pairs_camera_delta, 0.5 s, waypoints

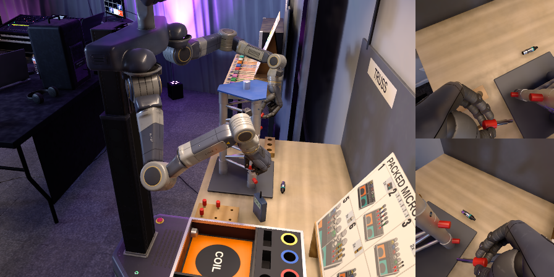R 150 98 1180, -29 54 79, 95 26 18, 8, tips 15 35 124, 23 58 125, 6 58 126, -10 42 56, -22 41 51. L 248 -109 1516, -67 72 16, -74 -66 -12, 8, tips 16 -34 124, 23 -57 125, 6 -56 126, -10 -43 56, -22 -42 51. Base. Camera 861, -2 -87 -49

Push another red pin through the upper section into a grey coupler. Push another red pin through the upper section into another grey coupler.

R: position x=+40 y=-35 z=+9 rotation rx=+20.4 ry=-4.5 rz=-1.6 grip=-8 thumb thumb_x=+1 thumb_y=+10 thumb_z=-3 index index_x=+0 index_y=-6 index_z=-2 middle middle_x=+0 middle_y=-6 middle_z=-3 ring ring_x=+0 ring_y=+0 ring_z=+0 little little_x=+1 little_y=-1 little_z=+1 | L: position x=+12 y=+3 z=-51 rotation rx=-16.0 ry=-6.9 rz=+10.5 grip=-8 thumb thumb_x=+0 thumb_y=-10 thumb_z=-3 index index_x=-1 index_y=+4 index_z=-1 middle middle_x=+0 middle_y=+4 middle_z=-2 ring ring_x=+0 ring_y=+0 ring_z=+0 little little_x=+0 little_y=+0 little_z=+0 | base forward=+0 left=+0 turn_left=+0.0
